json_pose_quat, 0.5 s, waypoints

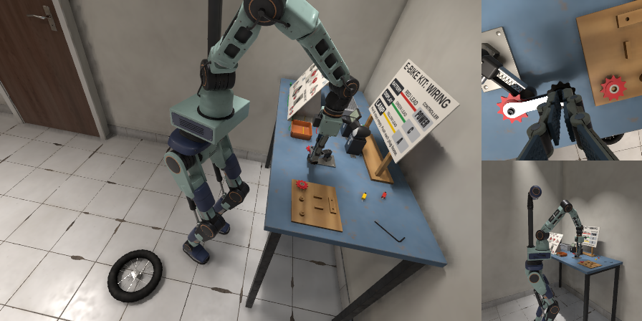R 447 66 104, 1 -1 -100, 35 -94 1, 6. Base. Camera 494 -709 662, -31 68 -66, 86 50 11
{"arm": {"position": [0.447, 0.066, 0.104], "rotation": [0.003, 0.984, 0.177, 0.002], "gripper": 0.006}, "base": [0.000, 0.000, 0.000]}

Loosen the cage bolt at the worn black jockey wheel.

{"arm": {"position": [0.446, 0.066, 0.104], "rotation": [0.003, 0.993, 0.118, 0.002], "gripper": 0.020}}
